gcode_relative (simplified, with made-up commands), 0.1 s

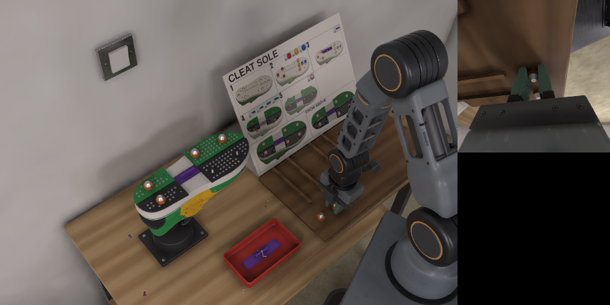R 300 -138 23, 0 0 -100, -94 33 0, 18. Camera 141 633 1118, 34 -54 -77, -85 -52 -1

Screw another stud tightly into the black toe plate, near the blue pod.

G91 G1 X0.0 Y0.0 Z10.9 A0.0 B0.0 C2.5 S0.0
